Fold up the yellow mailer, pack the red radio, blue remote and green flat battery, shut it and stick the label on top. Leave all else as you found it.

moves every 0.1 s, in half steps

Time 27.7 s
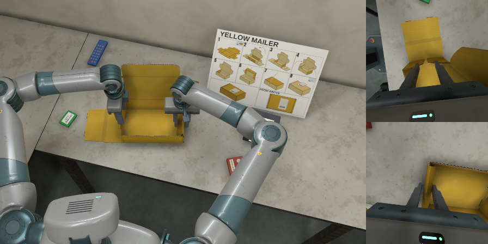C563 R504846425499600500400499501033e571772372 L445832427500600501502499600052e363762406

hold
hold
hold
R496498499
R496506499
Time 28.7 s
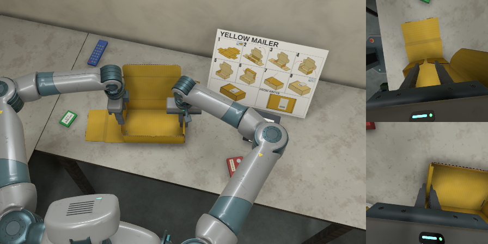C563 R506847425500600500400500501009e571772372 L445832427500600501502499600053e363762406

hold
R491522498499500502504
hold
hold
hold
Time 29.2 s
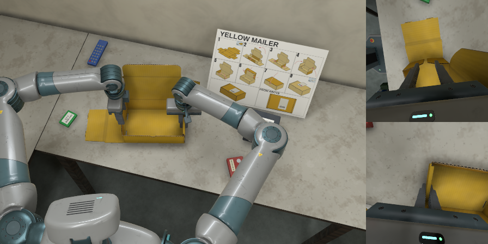C563 R506848425500600500400500501009e571773372 L445832427500600501502499600053e363762406

hold
R497514497
R503514497
R504516495
R503520497
R503522497
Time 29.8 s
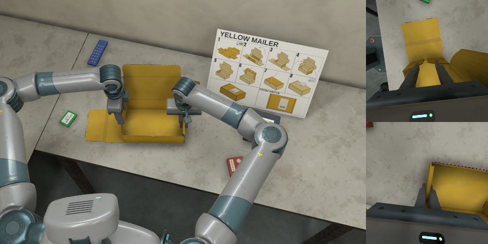C563 R506848425500600500400500501009e572773372 L445832427501600501502499600053e363762406

R503524497
hold
hold
R503518497500500500500
hold
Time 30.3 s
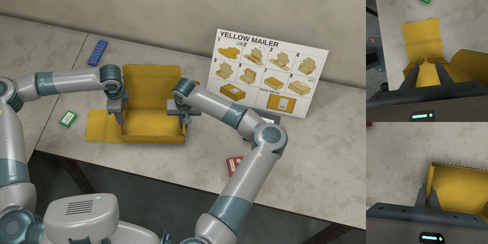C563 R506849425500600500400500501009e572774372 L445832427501600501502499600053e363762406

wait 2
R503506497
R503496497
R498480496
R493466496 L500518500
R493464496
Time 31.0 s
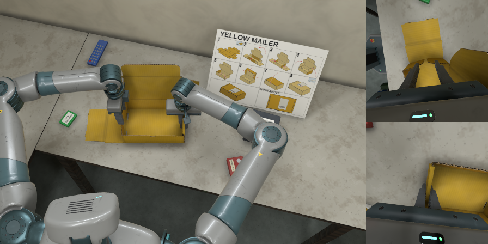C563 R506847425503600500400503501009e571771373 L445832427500600501502499600052e363762406

hold
hold
R496494499499500510513 L501518498497500500495
hold
L500518500
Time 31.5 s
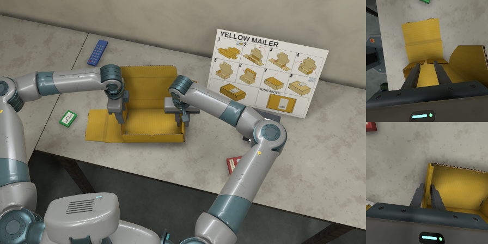C563 R505844425502600501400502501023e571771372 L445833427500600500502500600046e363762406

L499516502500500500500
hold
R504500501
R507500501500500500484
R508500499
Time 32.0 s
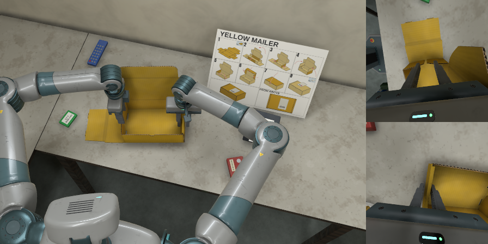C563 R505844424499600500400499501013e572772372 L445833427500600501502499600046e363762406

R506502500
R503506500
R503514500
R501520498500500503496
R501522498
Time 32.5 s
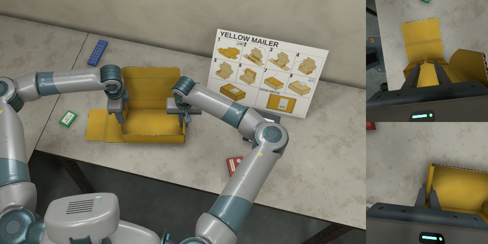C563 R506847425500600500400500501009e572773371 L445833427501600501502499600047e363762406

R500522500
R498522499e495508503
hold
hold
hold
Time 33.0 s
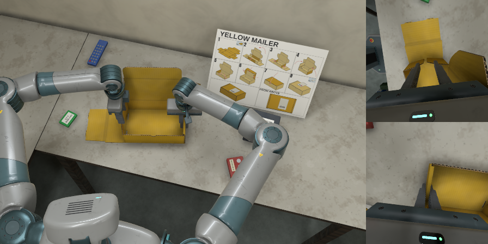C563 R506848425500600501400500502009e572773372 L445833427501600501502499600047e363762406

hold
R500520497
hold
R500518497498500499500
R503512497500500494500
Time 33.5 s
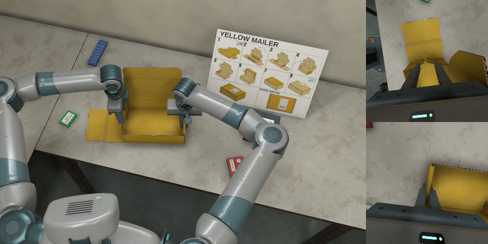C563 R506848425500600501400500502009e572773372 L445833427501600501502499600047e363762406

R503510497499502492500
R504510498499502489500
R504512498498500487500
R504514498
R503518497498500490508
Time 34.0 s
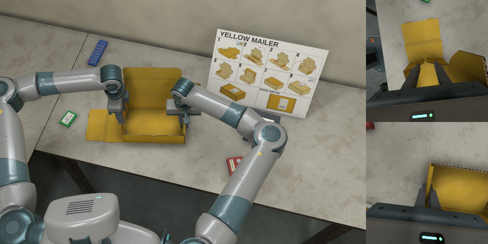C563 R506848425503600501400503502010e571772372 L445833427500600501502499600047e363762406

R503520497
R503522497498500490506
R503520497500502494504
hold
hold
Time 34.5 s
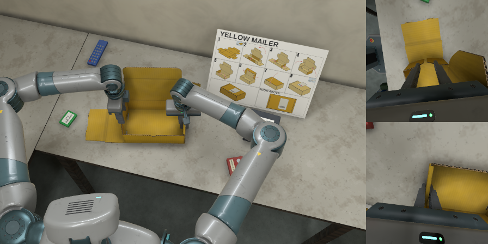C563 R507849425503600501400503502011e571773372 L445833427500600501502499600047e363762406

hold
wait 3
L505484497501496496500
L518458491506488487500
L546450479516470469500
R503514497499500492506 L573460470527452452497
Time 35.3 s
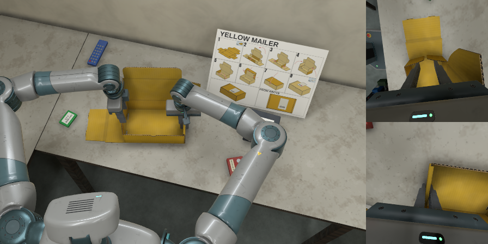C563 R507850425503600501400503502010e571773372 L448828426507600505495496600047e360761405

L589480463533442439500
L597488462535440433491
L599492460534440432500
L602492460534438432490
L603494459535438430500
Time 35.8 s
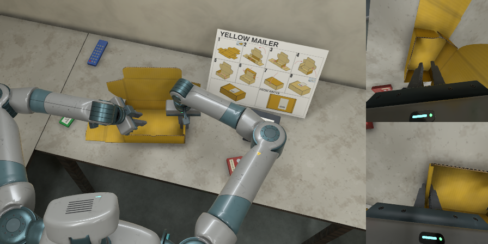C563 R507850425504600501400504502011e571773372 L468825419539583540448484584026e358771405

L604492460537438432491
L613492462534442435500
L622492470531448442492
L630498479521464460500e678600490
L626504491512480479493e648556489
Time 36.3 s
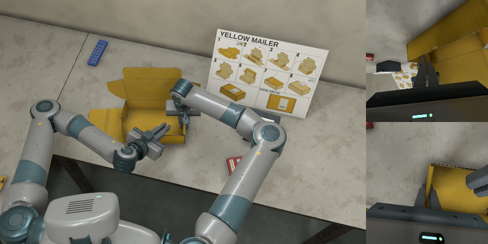C563 R507850425504600501400504502011e571773373 L493824412546550573416498554008e390799406

L598512499e603524490
L564520502e559514492
L530528502
L510528501
L500524500
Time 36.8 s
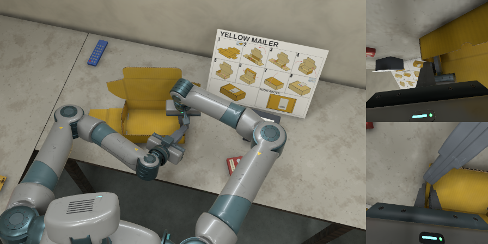C563 R507850425504600501400504502011e571773373 L507828412545547576414500551000e405803405

L498526499
L497530500
L496532502
hold
L494532500493500505500
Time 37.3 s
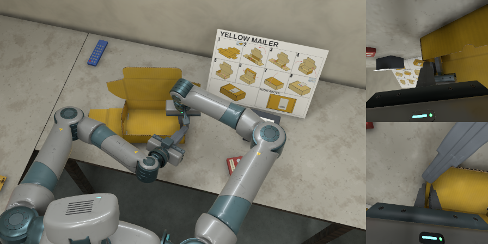C563 R507850425504600501400504502011e570773373 L507828411547543577414500551000e404804404

hold
hold
hold
hold
hold
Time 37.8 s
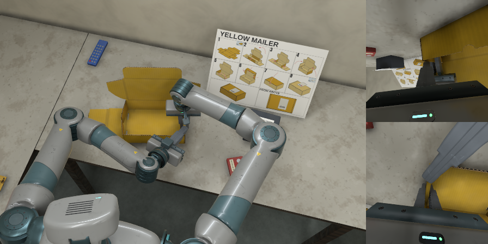C563 R507850425504600501400504502011e570773373 L507828411547543577414501552000e404805404

hold
hold
hold
hold
hold
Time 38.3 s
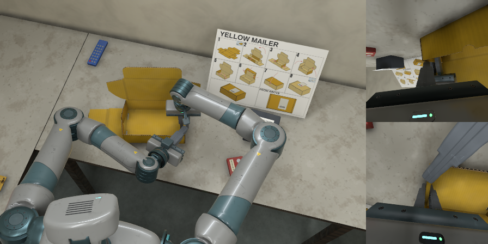C563 R507850425504600501400504502011e570773373 L507828411547543577414501552000e404805404

hold
L493538502
L492542504
L492548504
R503514497 L490552505
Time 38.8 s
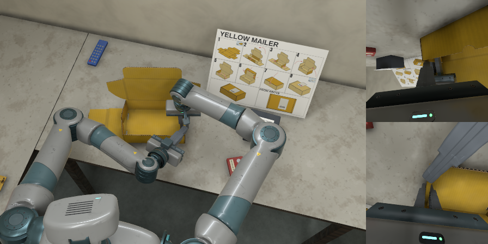C563 R507850425504600501400504502011e570773373 L507828411547542578414501552000e403806404

L490554505
hold
hold
hold
hold
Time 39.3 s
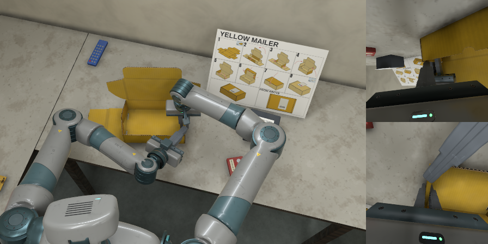C563 R507850425504600501400504502011e570773373 L507828411548540578415501552000e403806404

hold
hold
hold
L495526503e505490504
L490500499e506476508
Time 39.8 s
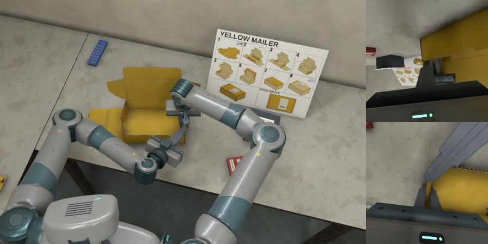C563 R507850425504600501400504502011e570773373 L507828411548541578415501552000e403806404

L456484500e473468514
L413472498491498508500e430470515
L371470501486494507500e393470512
L351480503477490509500e377470506
L342492511460482513500e370462503
